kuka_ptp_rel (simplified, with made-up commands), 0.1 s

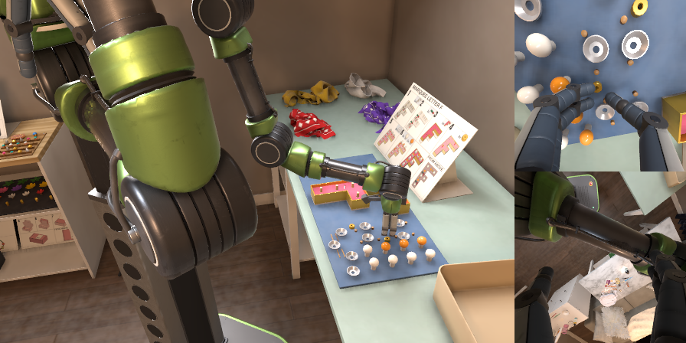R joints 29 79 128 20 115 -14, 235 -344 1599, 0 0 -100, 100 0 0, 126, tips 0 -75 146, 12 74 147, -12 74 147. L joints 10 8 73 -39 -85 -82, 487 356 854, 1 -2 -100, -21 98 -2, 13, tips 0 15 144, 12 -15 146, -12 -15 146. Torso joints 791. Base. Camera 624 -626 1736, -42 71 -56, 89 45 -9

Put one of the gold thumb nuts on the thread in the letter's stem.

L: GRIP(19.4)
